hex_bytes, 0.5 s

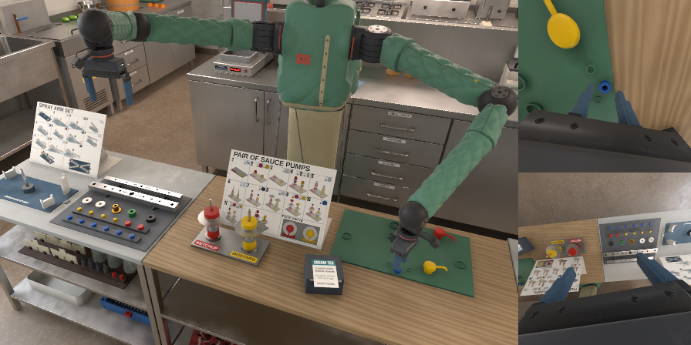R -438 459 1094, 0 100 0, -97 0 24, 110. L 482 993 949, 0 100 0, -69 0 -72, 40. Base. Camera 1044, 0 55 84, 100 0 0

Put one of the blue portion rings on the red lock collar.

8027FD8008008008000007F780094E800800800A32800800800
